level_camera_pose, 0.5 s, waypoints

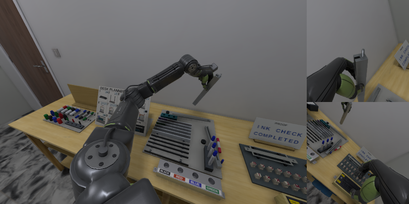R 499 250 14, 0 100 0, 22 0 98, 36, tips 15 21 124, 24 72 125, 6 73 125, -10 40 66, -22 39 60. L 308 268 571, 37 93 7, -70 33 -64, 16, tips 16 -31 124, 23 -63 125, 6 -63 125, -10 -43 56, -22 -42 51. Base. Head 58 33. Camera 617, 0 54 84, 100 0 0
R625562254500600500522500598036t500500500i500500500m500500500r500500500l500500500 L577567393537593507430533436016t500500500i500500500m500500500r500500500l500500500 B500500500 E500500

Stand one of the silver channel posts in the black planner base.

L576571406542590509467524409002t502475491i498512496m500512494l501501501
